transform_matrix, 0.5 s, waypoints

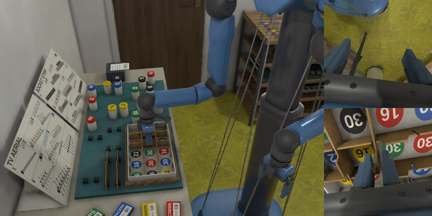R 376 -300 65, 0 -1 -100, 50 87 0, 18. L 169 211 117, 0 0 -100, 5 100 0, 94. Base. Camera 885 564 1042, -44 -65 -62, -81 58 -3
right matrix: -0.867 0.498 0.002 0.376 0.498 0.867 -0.007 -0.300 -0.005 -0.005 -1.000 0.065; gripper: 0.018
left matrix: -0.999 0.053 -0.004 0.169 0.053 0.999 -0.001 0.211 0.004 -0.001 -1.000 0.117; gripper: 0.094
base: 0.000 0.000 0.000

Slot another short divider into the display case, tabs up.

right matrix: -0.905 0.425 0.004 0.389 0.425 0.905 -0.007 -0.299 -0.007 -0.004 -1.000 0.102
left matrix: -0.999 0.044 0.000 0.170 0.044 0.999 -0.004 0.210 -0.001 -0.004 -1.000 0.117
